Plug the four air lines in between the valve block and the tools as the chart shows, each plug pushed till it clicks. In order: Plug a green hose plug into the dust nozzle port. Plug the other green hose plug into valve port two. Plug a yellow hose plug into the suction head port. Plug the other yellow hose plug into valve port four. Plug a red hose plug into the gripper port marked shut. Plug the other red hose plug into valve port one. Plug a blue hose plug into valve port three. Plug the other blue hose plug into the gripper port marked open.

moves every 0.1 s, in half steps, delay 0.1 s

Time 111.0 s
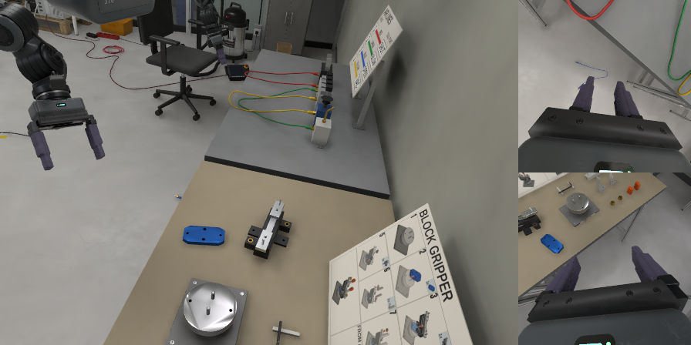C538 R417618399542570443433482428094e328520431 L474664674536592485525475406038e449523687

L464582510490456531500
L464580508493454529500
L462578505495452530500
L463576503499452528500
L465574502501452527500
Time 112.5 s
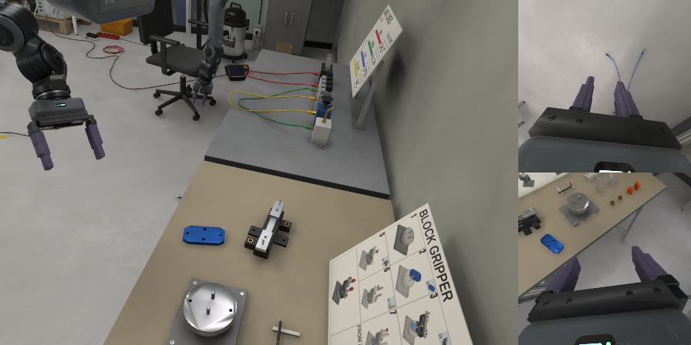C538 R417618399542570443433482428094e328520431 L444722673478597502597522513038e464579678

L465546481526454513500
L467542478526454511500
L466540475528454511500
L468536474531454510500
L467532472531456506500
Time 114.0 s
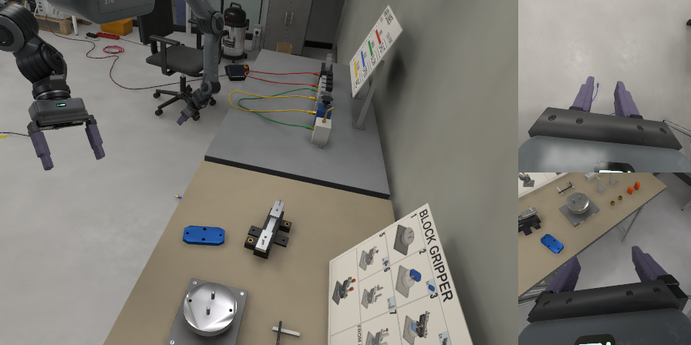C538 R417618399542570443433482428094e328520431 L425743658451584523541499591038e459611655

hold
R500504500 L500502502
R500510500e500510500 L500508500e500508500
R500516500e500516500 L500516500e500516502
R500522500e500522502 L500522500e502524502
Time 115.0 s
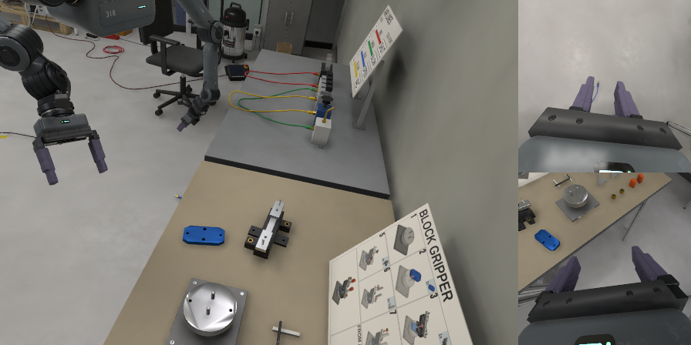C538 R417627399542570443433482428094e328529431 L425753658451584523541499591038e459620655

R500548500e500548498 L500548500e497548493
R500544500e500544498 L500544500e499544496
R500540500e500540500 L500540500e500540500
R500540500e500540500 L500540500e500540500
R500540500e500540500 L500540500e500540500
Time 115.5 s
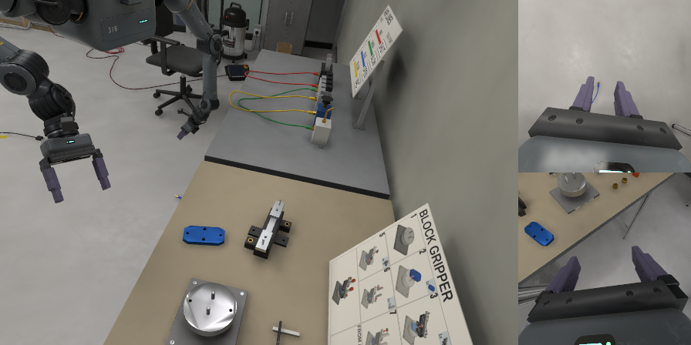C538 R417641399542570443433482428094e328542430 L425767658451584523541499591038e459633654

R500538500e500538502 L500538500e502538502
R500538500e500538502 L500538500e502538502
R500542500e500542500 L500542500e498542500
R500540500e500540500 L500540500e500540500
R498540500e500540500 L500540500e500540500
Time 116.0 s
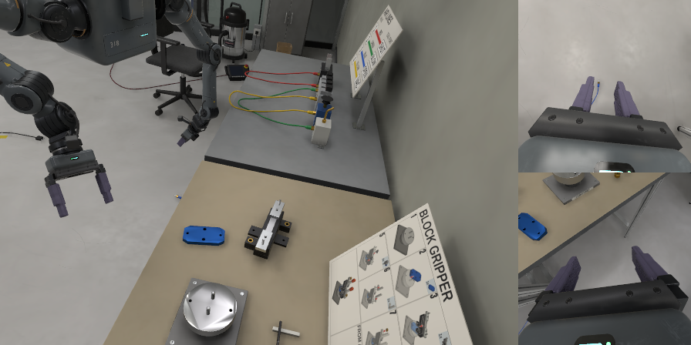C538 R417652399542570443433482428094e328553430 L425777658451584523541499591038e459644654

R500540500e500540500 L502540500e500540500
R500540500e500540500 L500540500e500540500
R500538500e500538500 L500538500e502538502
R500542500e500542500 L500542500e500542500
R500542500e500542500 L500542500e500542500
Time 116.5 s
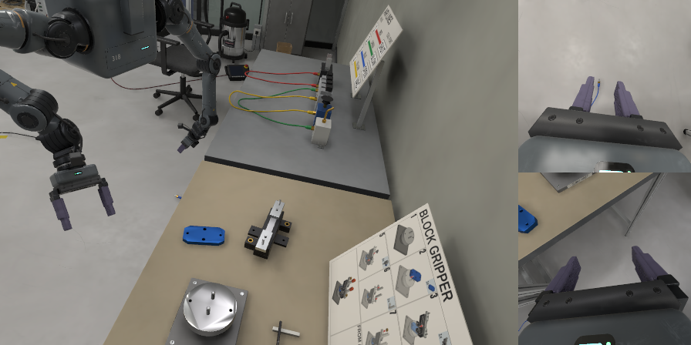C538 R417664399542570443433482428094e328564430 L425789658451584523541499591038e459655654

R500540500e500540500 L500538500e500540502
R500538500e500538500 L500538500e500538502
R500542500e500542500 L500542500e498542498
R500540500e500542500 L500542500e500542498
R500538500e500540500 L500538500e502538500
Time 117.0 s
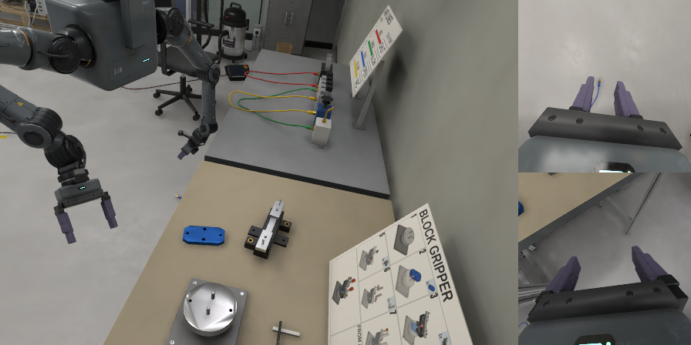C538 R417675399542570443433482428094e328576430 L425801658451584523541499591038e458667654

R500538500e500538500 L500538500e502538502
R500542500e500540500 L500540500e500540500
R500540500e500540500 L500540500e500540500
R500540500e500540500 L500540500e500540500
R500540500e500540500 L500542500e500542500
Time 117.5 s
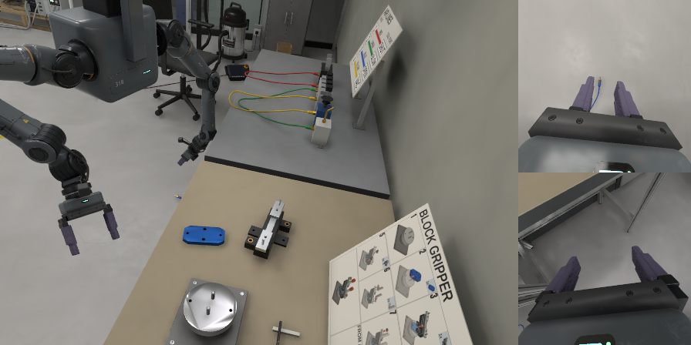C538 R417686399542570443433482428094e328587430 L425811658451584523541499591038e459678654

R500542500e500540500 L500542500e500542500
R500540500e500540500 L500540500e500540502
R500542500e500542500 L500540500e500542500
R500540500e500540500 L500540500e500540500
R500540500e500540500 L500540500e500540500
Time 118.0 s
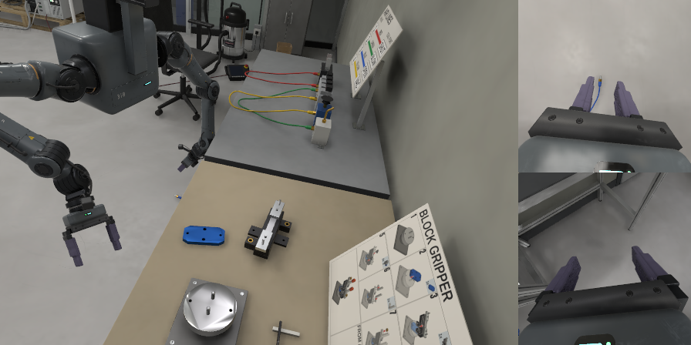C538 R417698399542570443433482428094e328598430 L425823658451584523541499591038e459689654

R500538500e500540500 L500540500e500540500
R500540500e500540500 L500540500e500540500
R500540500e500538500 L500538500e500538502
R500538500e500538500 L500538500e500538502
R500536500e498538502 L500538500e502538502
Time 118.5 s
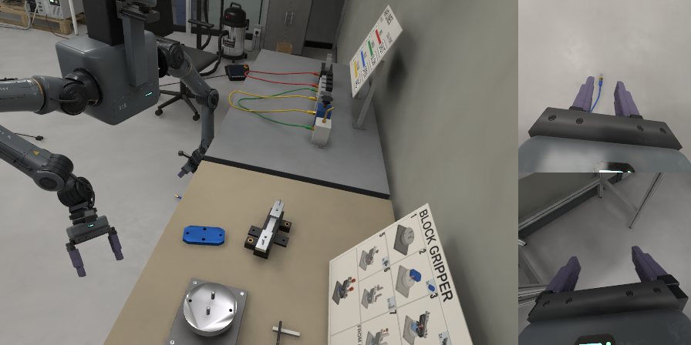C538 R417708399542570443433482428094e328609430 L425833658451584523541499591038e459701654

R500534500e500536502 L500534500e503536505
R500530500e499530504 L500528500e504530509
R500522500e499524504 L500522500e503524507
R500516500e500518502 L502516500e502518502
R500510500 L500510500e500510498
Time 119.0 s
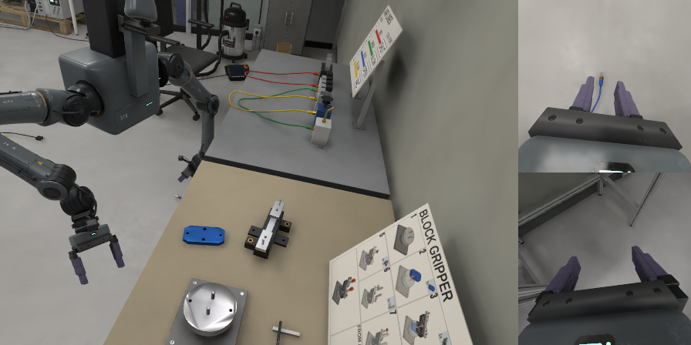C538 R417717399542570443433482428094e328618431 L425842658451584523541499591038e459709655

hold
hold
L500502500
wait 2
R500502500 L500502500
R500512500e500512500 L500512500e500512500
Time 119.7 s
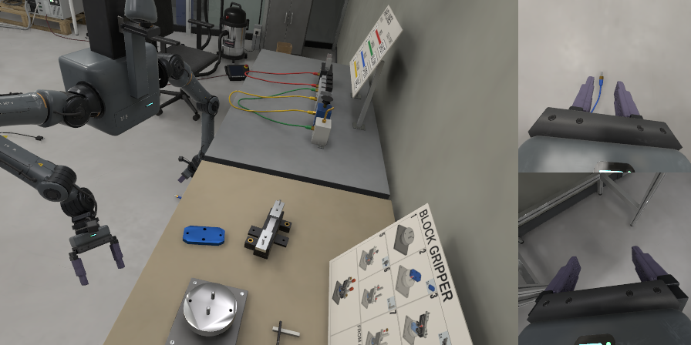C538 R417718399542570443433482428094e328619431 L425843658451584523541499591038e459711655

R500528500e500528500 L500526500e500528502
R500540500e500540500 L498540500e498540500
R500550500e501548496 L500550502e496550491
R500548500e501546496 L500550500e496548491
R500542500e500542498 L500544498e499542496
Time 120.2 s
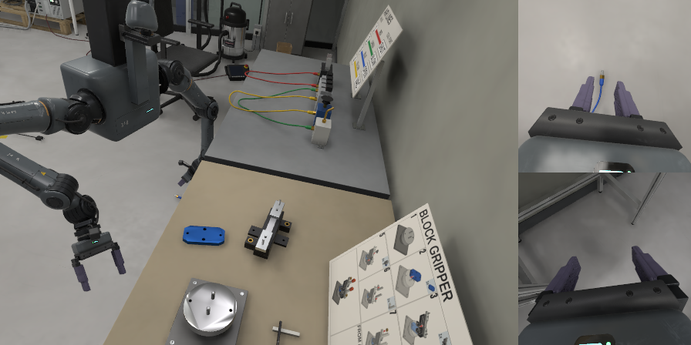C538 R417726399542571443433482428094e328628431 L425851658451584523541499591038e459719654

R500538500e500538500 L500538498e502538502
R500540500e500538502 L502538500e502538502
R500542500e500542500 L502540502e500542500
R500536500e500538502 L500536500e502538502
R500524500e499528506 L498524500e506526511
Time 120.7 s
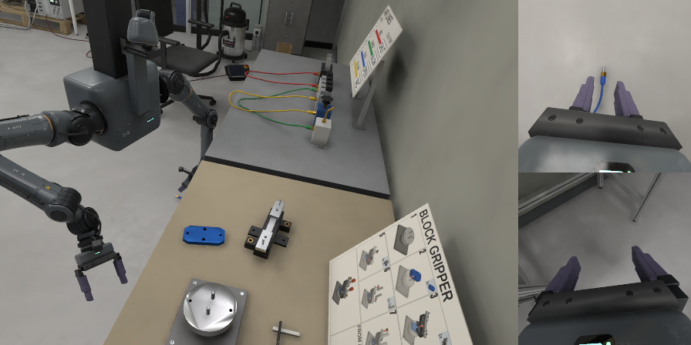C538 R417738399542570443433482428094e328639430 L425863658451584523541499591038e459731654

L500510500
hold
hold
hold
hold
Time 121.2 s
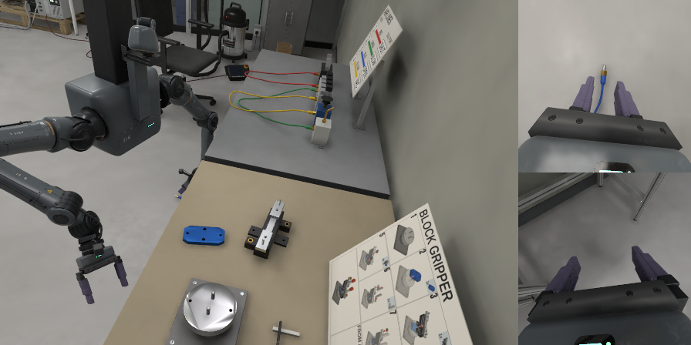C538 R417741399542570443433482428094e328643431 L425866658451584523541499591038e459734655

L487520506500496502500
L475540514500492502500
L472552511500492500500
L476558508498492500500
L485550503
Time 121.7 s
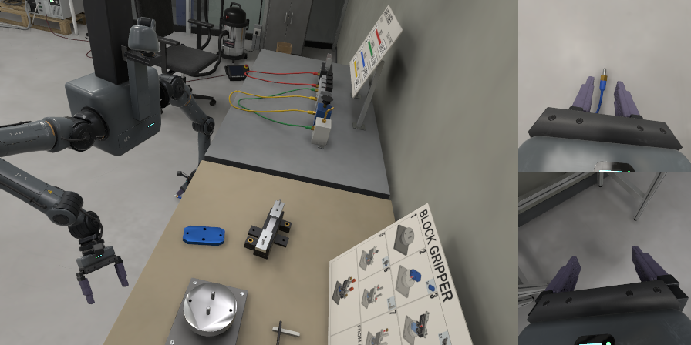C538 R418741399542570443433482428094e328643431 L422872660449584521537500593038e454740650

R500500498 L494536501
L502526502
L504518503
hold
L500504500
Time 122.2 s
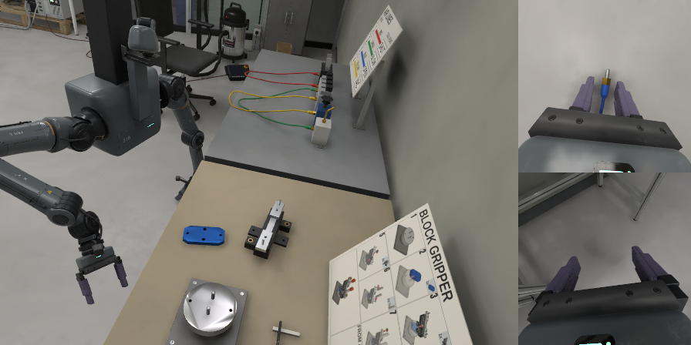C538 R417741399542570443433482428094e328643431 L419883661448584518535501594038e443751633

hold
L502500500500500500462
hold
L500500500
hold
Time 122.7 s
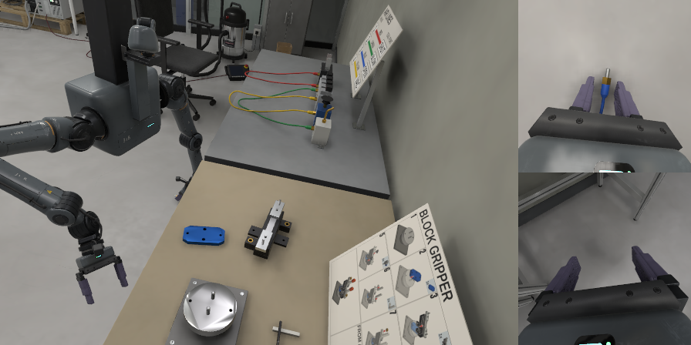C538 R417741399542570443433482428094e328643431 L419883660448584518535501594038e442752632

hold
hold
hold
hold
hold
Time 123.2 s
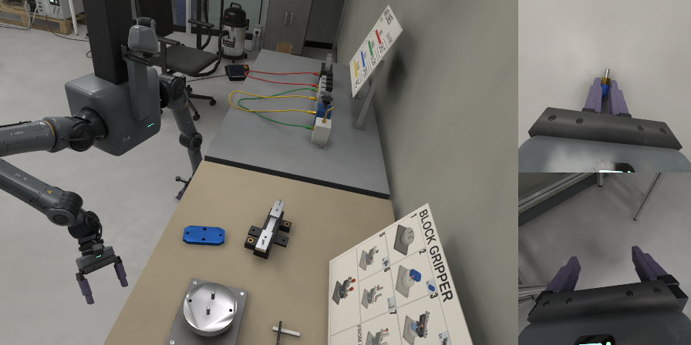C538 R417741399542570443433482428094e328643431 L419883660448584518535501594015e442752632

hold
R500498500 L500498500
R500494500 L500494500e505492507
R500488500e500488500 L502488500e502486502
R500482500e500482500 L500480500e500480498
R500476500e500476500 L500474500e498474498
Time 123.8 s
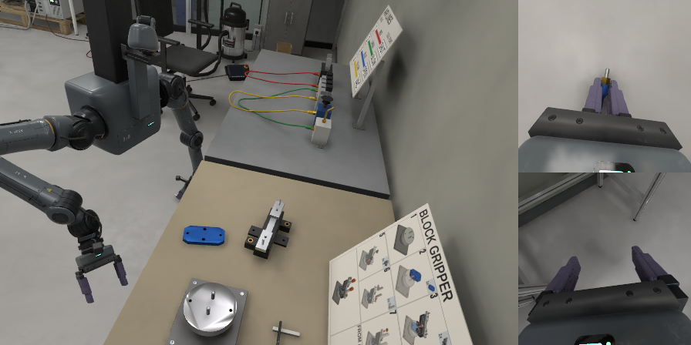C538 R417739399542570443433482428094e328641431 L419881661449584518535501594015e443750633

R500470500e500468500 L500468498e498468500
R500464500e500462500 L498462498e501462504
R500456500e500458502 L500456500e509454516
R500452500e499454504 L500452502e517446530
R502454502e500456502 L502452502e515448527
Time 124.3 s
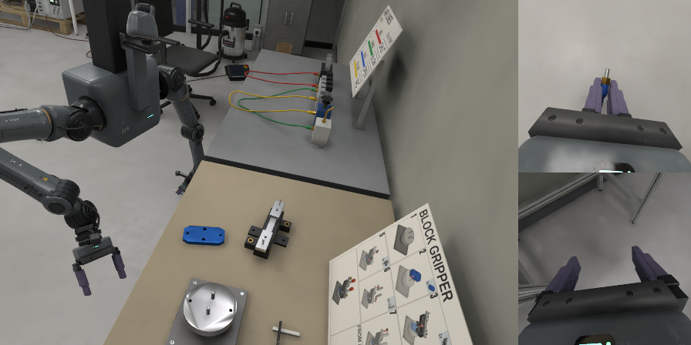C538 R417728399542570443433482428094e328632431 L419871660449584518535501594015e444740634

R502458502e500458502 L500456502e507454516
R500460500e500462500 L498460500e501460504
R498462498e500462500 L498462498e498462498
R498460498e500462500 L498462498e498460498
R500464500e500462500 L500462500e497464493
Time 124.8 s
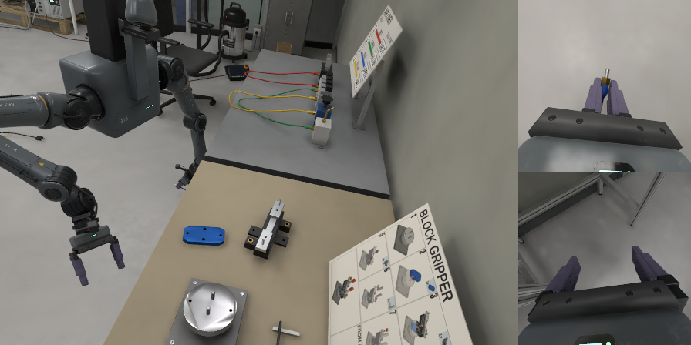C538 R417717399542570443433482428094e328620432 L419859660448584518535501594015e446728638

R502462502e500462498 L502462502e499462496
R500462500e500462500 L502462502e498462498
R500460500e500460500 L500460500e501460504
R500460500e500460500 L498460500e502460502
R500462500e500462500 L500462500e498462498
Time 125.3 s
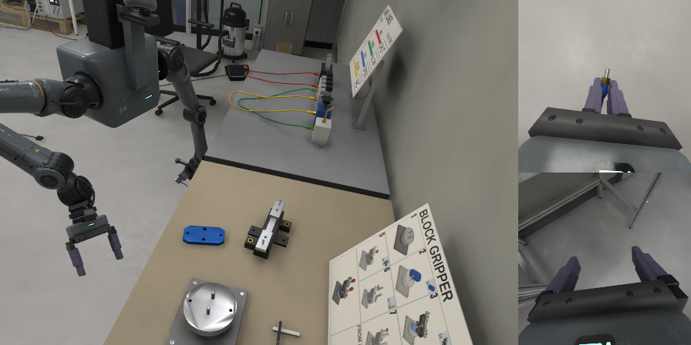C538 R417706399542570443433482428094e328609432 L419848661448584518535501594015e446717638

R500464500e500464500 L500462500e498462498
R500464500e500462498 L500462500e498462498
R500462500e500462500 L500462500e498462498
R500462500e500462500 L500462500e498462498
R500462500e500462500 L500462500e500460500
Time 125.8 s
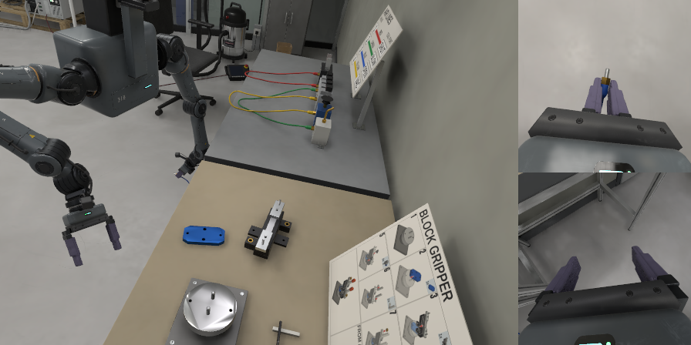C538 R417695399542570443433482428094e328599432 L419838661448584518535501594015e445706638

R500462500e500462500 L500462500e502460502
R500460500e500462500 L500462500e502460502
R500460500e500460500 L500460500e500460502
R500462500e500462500 L500460500e498460500
R500460500e500460500 L500458502e501458504
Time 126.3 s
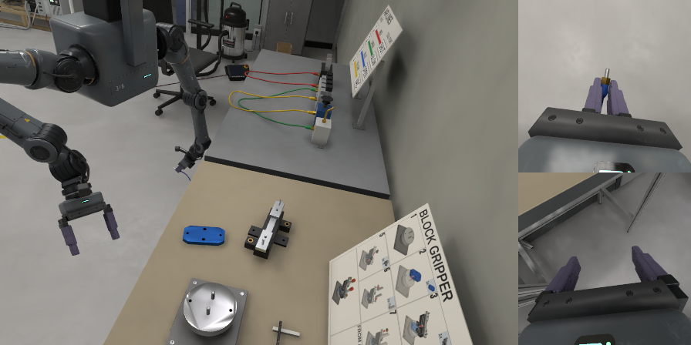C538 R417684399542570443433482428094e328588432 L419827661449584518535501594015e446695638

R500460500e500460500 L500460500e502458502
R500462500e500460500 L500462500e498462498
R500462500e500462500 L500464500e497464495
R500462500e500464500 L500464500e499464496
R500462500e500462500 L500460498e503460505
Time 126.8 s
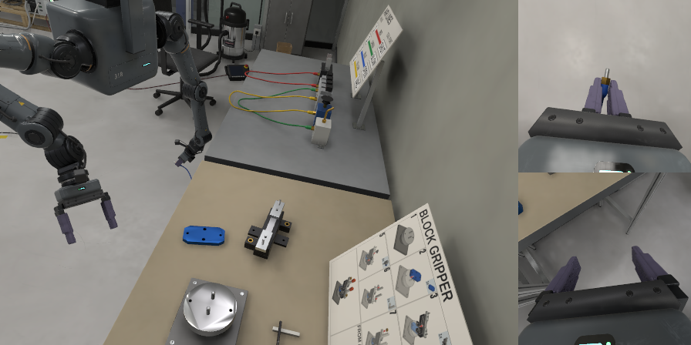C538 R417673399542570443433482428094e328577432 L419816661448584518535501594015e445684638

R500462500e500462500 L500460500e500460502
R500462500e500460500 L500460502e498460498
R500460500e500460498 L500462500e499460496
R500458500e500460500 L500460498e501458504
R500460500e500460500 L500460500e501460504
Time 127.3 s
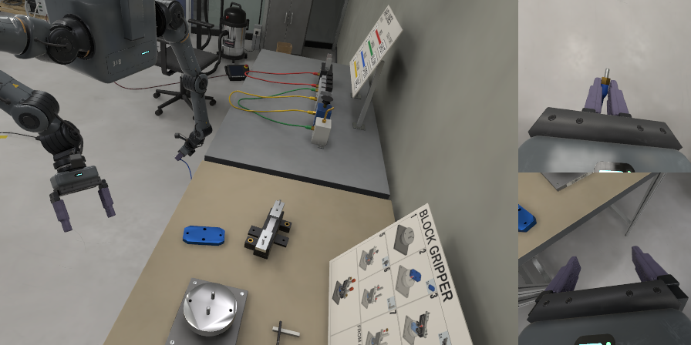C538 R417663399542570443433482428094e328566432 L419805660448584518535501594015e445674638

R500462500e500460500 L500460502e502460502
R500462500e500462500 L500460500e500460500
R500460500e500460500 L500460500e500460500
R500460500e500460500 L500462500e498462498
R500462500e500462500 L500462500e498462498
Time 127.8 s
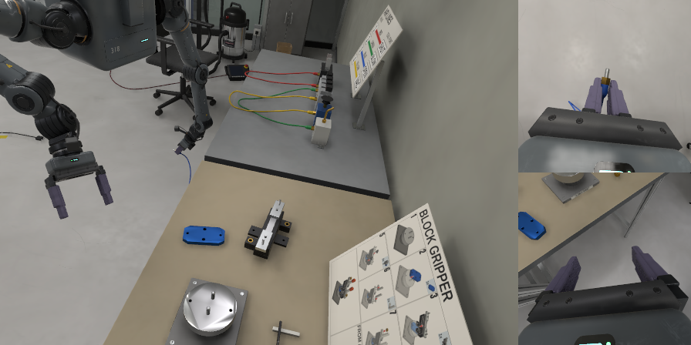C538 R417652399542570443433482428094e328555432 L419794660448584518535501594015e446662638

R500462500e500464498 L500462500e497462495
R500466500e500464498 L500466500e493466484
R500472500e501468496 L500472500e480476464
R500478500e501476496 L500478498e483482472
R500484500e500484498 L500486498e494486491
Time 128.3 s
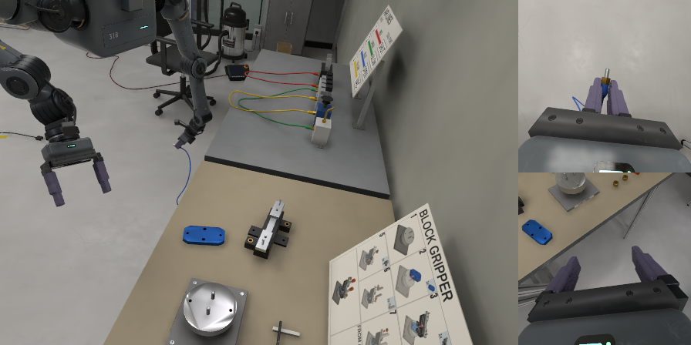C538 R417643399542570443433482428094e328545431 L419785661448584518535501594015e443653634

L500492502502500498500e500492502
L501496504e501496504
R500498500 Le502500502
hold
hold
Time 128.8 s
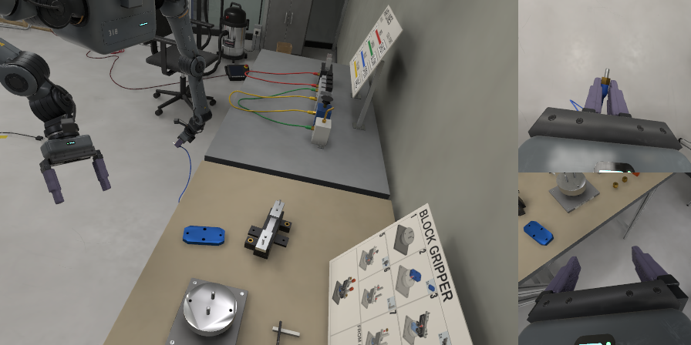C538 R417641399542570443433482428094e328543431 L419783661449584519535500594015e442651632

hold
hold
hold
R500494500 L500494500e502494502
R500480500e500480500 L500482500e504480503
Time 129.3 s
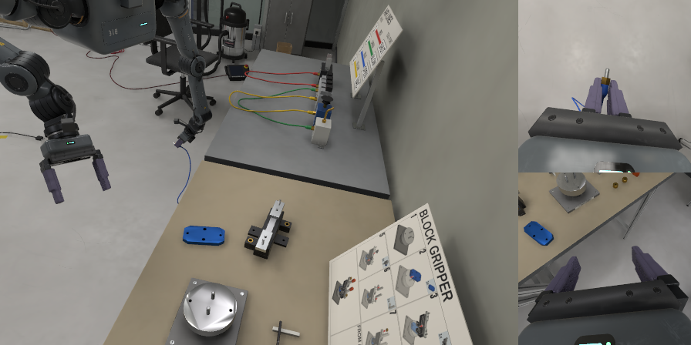C538 R417641399542570443433482428094e328543431 L419783661449584519535500594015e442651632

R500464500e500464500 L502466500e504464503
R500454500e500454502 L500452498e513450521
R500446500e499450504 L500444498e521438542
R500452502e499454504 L500450502e512448525
R500460502e500460500 L500458502e502458502
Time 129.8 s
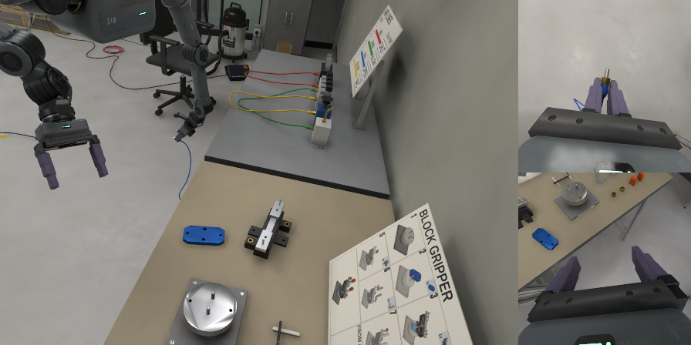C538 R417629399542570443433482428094e328533432 L419772661449584519535500594015e445640638

R498462498e500462498 L498462498e499462496
R500458498e500460500 L500460498e500460500
R502462500e500460500 L502460502e499462496
R502472500e501468496 L500470502e480476464
R500486500 L498486498e477494459
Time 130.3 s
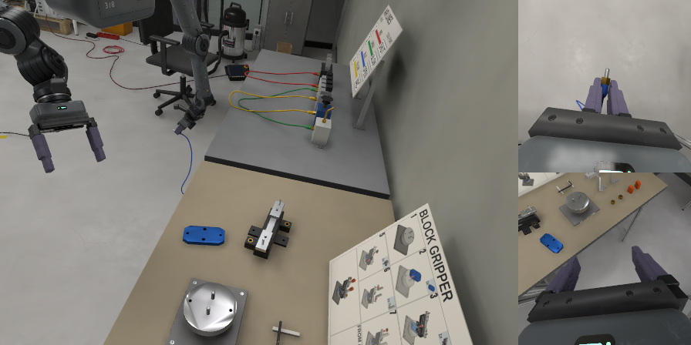C538 R417619399542570443433482428094e328522432 L419761661449584519535500594015e445629638

Le491500484
L500502502500500500500e502502502
R500500502 L505500507e503500505
hold
hold
